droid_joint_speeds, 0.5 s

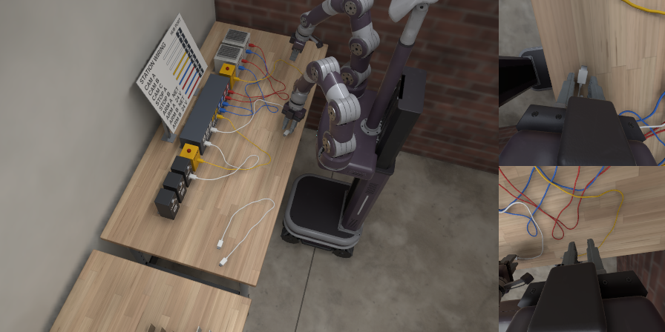R joints 27 0 14 127 12 29 -38, 349 -313 183, 22 1 -98, 0 -100 -1, 22. L joints -53 10 55 91 -27 39 147, 286 -3 33, 11 32 -94, 95 -32 1, 29. Torso joints 709. Base. Camera 131 1145 1551, 15 -50 -85, -96 -29 0

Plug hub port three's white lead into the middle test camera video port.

[0.00, 0.00, 0.00, 0.00, 0.00, 0.00, 0.00, 0.77, 0.01, 0.06, 0.04, -0.04, -0.04, -0.05, 0.03, 0.69, 0.000, 0.000, 0.000, 0.000]
